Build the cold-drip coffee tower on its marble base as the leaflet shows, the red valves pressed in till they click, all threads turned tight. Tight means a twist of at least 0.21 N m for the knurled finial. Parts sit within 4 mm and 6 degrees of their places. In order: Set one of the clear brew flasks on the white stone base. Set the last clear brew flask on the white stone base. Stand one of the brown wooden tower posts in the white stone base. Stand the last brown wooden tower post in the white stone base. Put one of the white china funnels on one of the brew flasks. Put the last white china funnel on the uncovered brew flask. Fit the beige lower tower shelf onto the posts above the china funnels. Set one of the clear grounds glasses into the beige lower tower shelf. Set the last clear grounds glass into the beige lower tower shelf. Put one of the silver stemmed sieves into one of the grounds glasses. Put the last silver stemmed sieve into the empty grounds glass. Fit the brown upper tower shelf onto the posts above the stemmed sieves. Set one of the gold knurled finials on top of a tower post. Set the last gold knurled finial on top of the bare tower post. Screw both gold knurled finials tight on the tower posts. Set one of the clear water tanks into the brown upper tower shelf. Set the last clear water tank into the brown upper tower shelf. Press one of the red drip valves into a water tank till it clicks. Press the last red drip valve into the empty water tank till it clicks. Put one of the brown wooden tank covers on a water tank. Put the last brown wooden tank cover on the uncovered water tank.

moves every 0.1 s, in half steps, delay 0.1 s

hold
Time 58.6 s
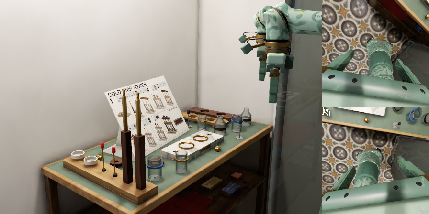C516 R596561561500600500533500594110e667502545 L581560482501600500533500594110e635504435

Re502500509
Re503500519
hold
hold
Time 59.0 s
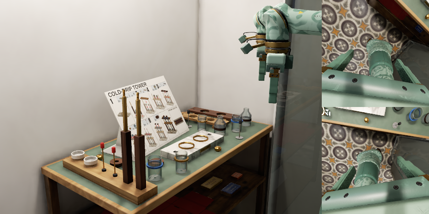C516 R596561561500600500533500594110e667502547 L581560482501600500533500594110e635503435

hold
hold
B501501499
B504503497
B508505495
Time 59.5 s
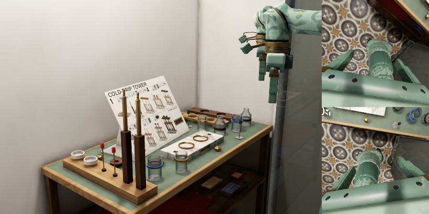C516 R596561561500600500533500594110e667502547 L581560482501600500533500594110e635503434

B512507493
B516509490
B519512487
B522514485
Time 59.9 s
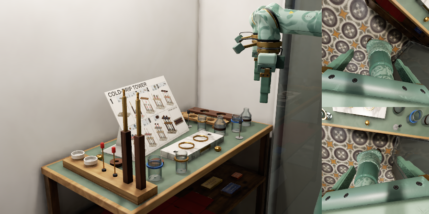C516 R591561561500600500535500594110e663502546 L574560483501600500535500594110e628503434

B525516484
B528517482
B531518480
B532519479
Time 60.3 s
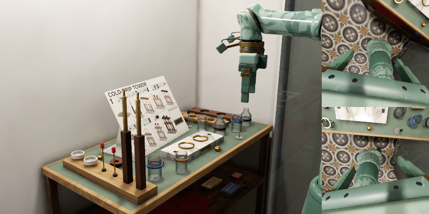C516 R582561562500600500540500592110e654502543 L562560485501600500540500592110e614503433

B533520479
B534521479
R501498499 B534521478
B534520478
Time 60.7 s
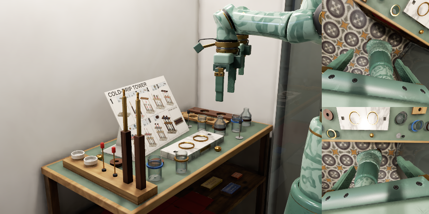C516 R571561564500600500546500589110e641502541 L546560489501600500546500589110e595503434

B534520478
B532519479
B531519480
B529518482
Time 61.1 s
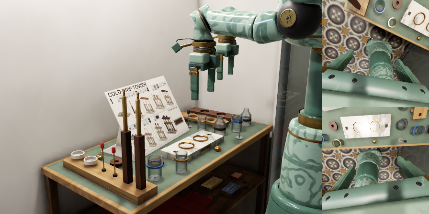C516 R560561567500600500551500586110e629502539 L530560493501600500551500586110e576503435

B526516484
B523514485
B520512487
B517510489
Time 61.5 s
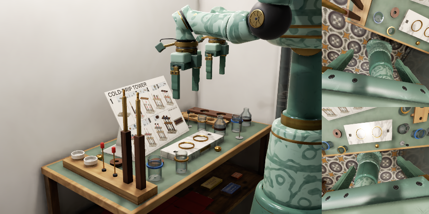C516 R552561570500600500555500583110e618502539 L518560497501600500555499583110e560503437

L503498499 B513508491
B510506494
B506504497
hold
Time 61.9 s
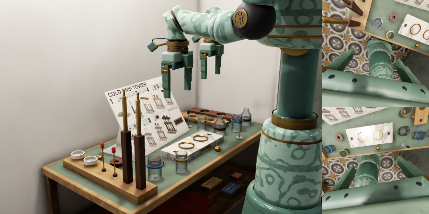C516 R548561571500600500557500582110e613502539 L512560500501600500557500582110e552503439

hold
hold
hold
hold
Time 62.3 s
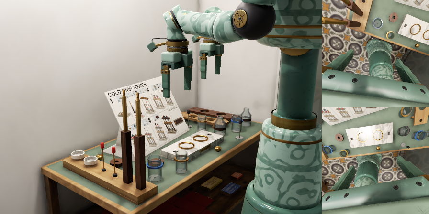C516 R548561571500600500557500582110e612502539 L512560500501600500557500582110e551503439

hold
R496498499
R486494500499498504500e498498511
R468490501502494508500e498498525
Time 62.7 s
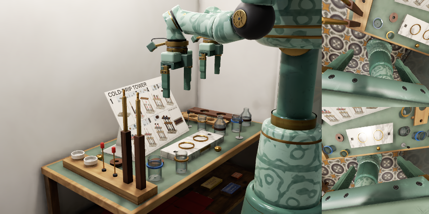C516 R547560571499600500557501582110e612502539 L512560500501600500557500582110e551503439

R451486502503490514500e497494541
R441482500502486516500e495490556
R437482497501484517500e494486568
R443486496499484516500e494480579
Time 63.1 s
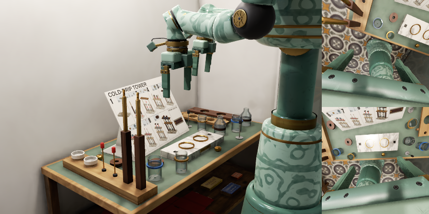C516 R534557571488599501548505587110e611500550 L512560499501600500557500582110e551503439

R456492498497486512500e495472588
R473502504496488509500e497464593
R497512515495492504500e503456595
R523522534495498497500e508448598
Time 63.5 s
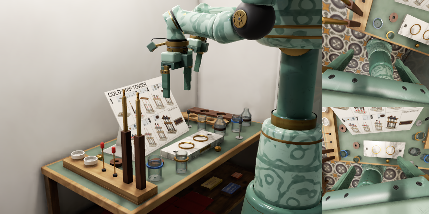C516 R528557571482598499541509591110e610495564 L512560500501600500557500582110e551504439

R547528552494506491500e512440596
R567532572493514488500e518436590
R583528590496522488500e523434582
R593524599497528486500e527436572
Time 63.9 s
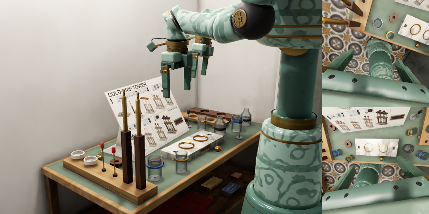C516 R539563583489599496547509588110e612484583 L512560500501600500557500582110e551503439

R597516604500532486500e527438561
R595508600500534488500e529442550
R587502590501532491500e529450540
R575500575503528492500e524460530
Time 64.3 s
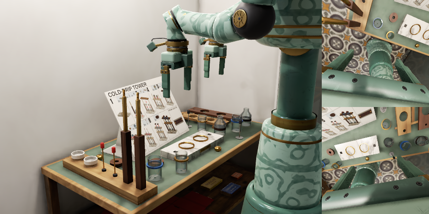C516 R558566604497600498566504575110e618471596 L512560500501600500557500582110e551503439

R558498557503522495500e517470521
R538496537502514497500e513480513
R518498516501506498500
R506498506
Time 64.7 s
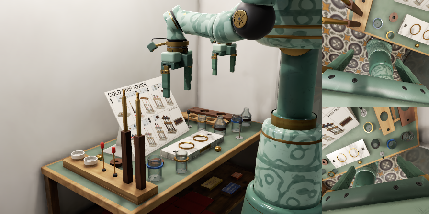C516 R569566615500600500576500565110e622464601 L512560500501600500557500582110e551504439

hold
hold
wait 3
L500498507502502501500
L501494524504506501500e485496505
